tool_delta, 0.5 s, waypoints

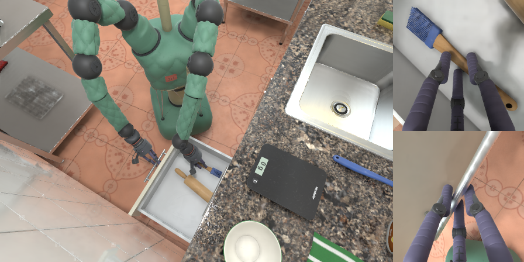R -223 1085 278, 56 65 -51, -80 28 -53, 19. L 20 1093 267, 44 87 -24, -80 25 -55, 26. Camera 1591, -1 92 39, 100 1 0

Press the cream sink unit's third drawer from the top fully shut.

R501498499501500500489 L504497487500500500508
